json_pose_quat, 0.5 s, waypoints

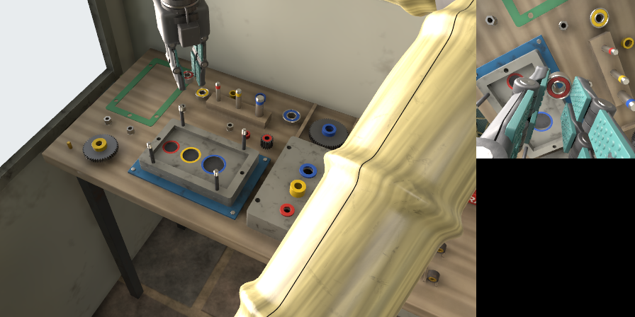R 738 -76 161, 0 0 -100, 52 -85 0, 25. Camera 116 -295 707, 62 12 -77, 20 -98 0
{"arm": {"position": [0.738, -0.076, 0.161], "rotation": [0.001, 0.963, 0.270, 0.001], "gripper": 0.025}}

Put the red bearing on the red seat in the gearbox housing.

{"arm": {"position": [0.665, -0.060, 0.110], "rotation": [0.000, 0.841, 0.541, -0.003], "gripper": 0.000}}
